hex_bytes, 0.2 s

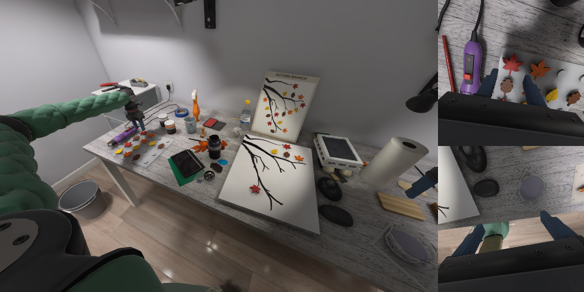R 561 356 199, 0 100 0, 93 0 -36, 110. L -520 568 836, 0 100 0, 92 0 -39, 50. Base. Head 21 41. Camera 1396, 0 66 75, 100 0 0

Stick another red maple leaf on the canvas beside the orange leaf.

8008008008008008000007F57FE8B67FB7FD7E38C4800800800800800
